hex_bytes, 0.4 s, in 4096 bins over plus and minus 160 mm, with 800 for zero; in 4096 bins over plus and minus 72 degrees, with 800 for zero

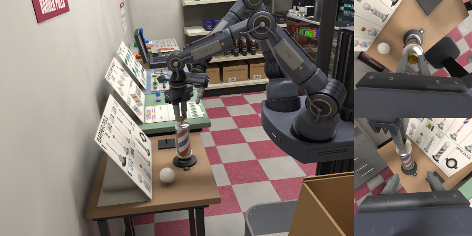R 13 479 1199, -34 72 -61, -87 0 49, 69. L -24 496 1073, 0 100 0, 71 0 70, 25. Base. Camera 1504, -3 42 91, 100 8 0

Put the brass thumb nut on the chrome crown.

8008008008008008005EC8007FF85B800800800D50800800800
